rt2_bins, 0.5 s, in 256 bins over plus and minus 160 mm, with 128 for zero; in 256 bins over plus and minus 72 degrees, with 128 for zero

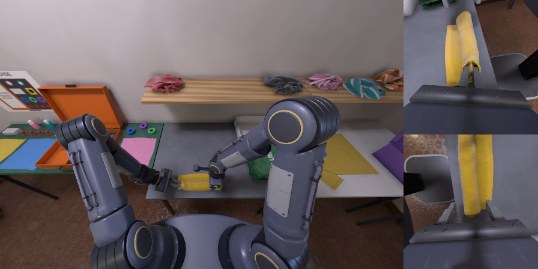R 336 -47 100, 9 11 -99, 100 3 9, 70. L 341 124 35, 0 -77 -64, -97 16 -20, 9. Base. Head 0 48. Camera 52 1 774, 67 0 -74, 0 -100 0

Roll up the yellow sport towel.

0 130 128 109 128 128 128 92 128 128 128 128 128 128 245 128 128 128 128 128
